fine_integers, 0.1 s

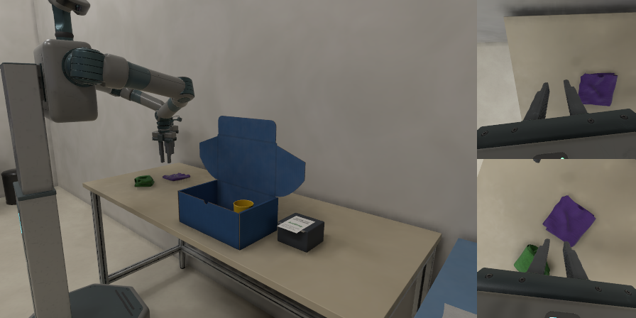R 536 172 112, 3 3 -100, 54 -84 -1, 32. L 636 325 127, 0 0 -100, 26 -96 0, 34. Base. Camera -223 -1454 528, 60 76 -23, 78 -62 0
53605,17169,11232,-29925,-8747,-603,3170,63574,32483,12724,-31118,-4179,-6,3434,0,0,0

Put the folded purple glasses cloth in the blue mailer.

53607,16891,10819,-29138,-11361,-544,3170,63576,32479,12711,-31118,-4178,-6,3434,3,10,2
